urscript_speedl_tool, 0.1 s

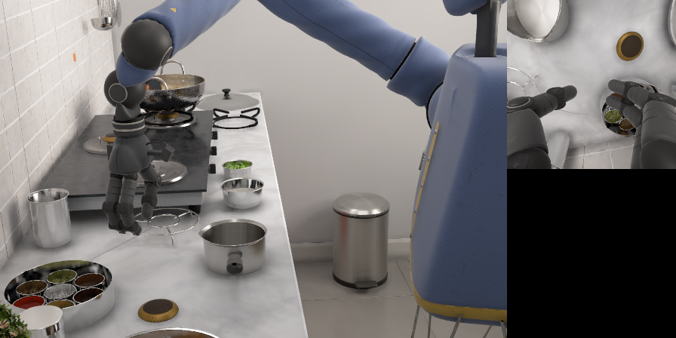R -245 523 1250, 0 100 1, -33 1 -94, 50, tips 0 -36 168, 15 37 171, -15 37 171. Base. Camera 658, -1 32 95, 100 4 0

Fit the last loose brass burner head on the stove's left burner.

speedl(in_tool([0.150, 0.089, 0.087, 0.04, 0.00, 1.18]), a=5)
rq_move(200)
set_thumb([0.000, 0.109, -0.043])
set_index([0.000, -0.082, -0.027])
set_middle([0.000, -0.084, -0.027])
set_base([0.000, 0.000, 0.00])
